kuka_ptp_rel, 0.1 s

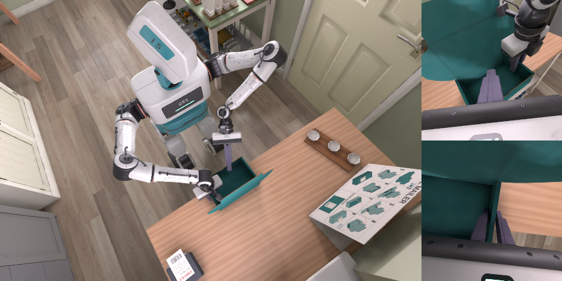R joints 113 19 -125 89 107 -63 61, 521 -109 815, 12 -3 -99, 0 -100 3, 20. L joints 129 29 -128 136 36 -49 106, 477 26 938, 71 -39 -58, -49 -87 -1, 0. Torso joints 260. Base. Camera 742 -133 1954, -39 14 -91, 53 84 -9

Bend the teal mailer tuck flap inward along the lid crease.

R: PTP_REL {A1 0.88, A2 1.57, A3 0.26, A4 4.70, A5 -5.00, A6 1.16, A7 5.14}
L: PTP_REL {A1 3.43, A2 3.68, A3 -1.54, A4 -1.35, A5 7.43, A6 5.35, A7 -11.74}
L: GRIP(40.0)
